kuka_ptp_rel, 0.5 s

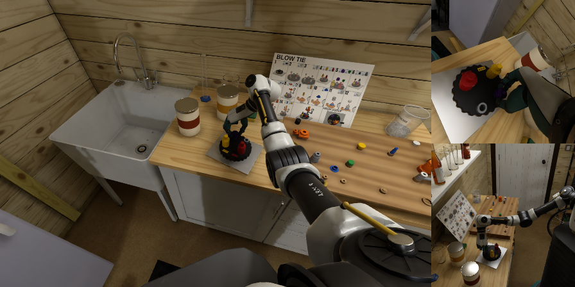R joints 47 21 57 51 -98 -74, 572 -317 972, -1 0 -100, 34 94 -1, 22, tips 14 28 124, 24 65 126, 6 66 126, -10 40 62, -21 39 56. Torso joints 447. Base. Head -21 48. Camera 66 -33 1548, 62 -24 -75, -36 -93 0

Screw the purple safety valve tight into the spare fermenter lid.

PTP_REL {A1 -17.09, A2 -2.80, A3 26.84, A4 -21.52, A5 16.12, A6 52.25}
GRIP(6.9)
SET_thumb({thumb_x 0.8, thumb_y -1.0, thumb_z 0.4})
SET_middle({middle_x 0.1, middle_y -0.6, middle_z -1.1})
SET_ring({ring_x 0.1, ring_y 0.5, ring_z -3.2})
SET_little({little_x -0.7, little_y 0.2, little_z -2.6})
